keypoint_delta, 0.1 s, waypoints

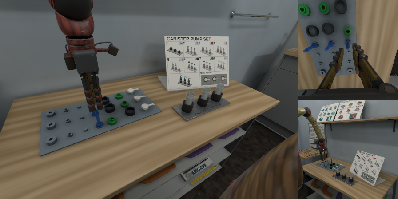R -169 278 364, 0 100 0, 49 0 -87, 26. Base. Camera 397, 3 57 82, 100 -6 0

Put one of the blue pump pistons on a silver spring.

R500531500501500502500500502 B500500500
